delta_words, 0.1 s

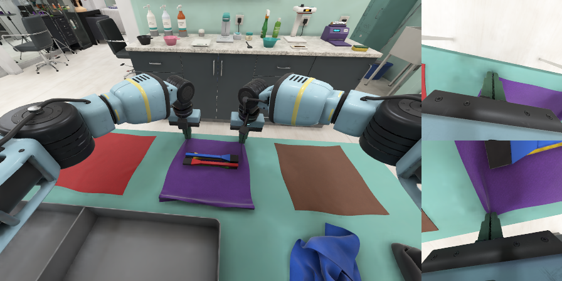R 126 432 424, 0 100 5, -99 -1 10, 2. L -94 432 448, 1 100 4, 99 -1 -10, 2. Base. Head 0 46. Camera 1266, 0 72 70, 100 0 0

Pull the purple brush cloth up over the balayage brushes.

R down 1 near 1 tipaway 0 open 1 L down 2 near 1 tipaway 0 open 1 B500500500
